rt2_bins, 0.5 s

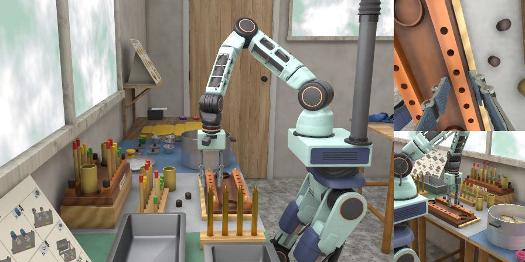R 417 86 65, 0 -1 -100, 100 0 0, 42. Base. Camera 490 1442 541, -2 -98 -21, -100 2 0

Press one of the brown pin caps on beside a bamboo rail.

0 172 160 164 128 129 130 187 128 128 128
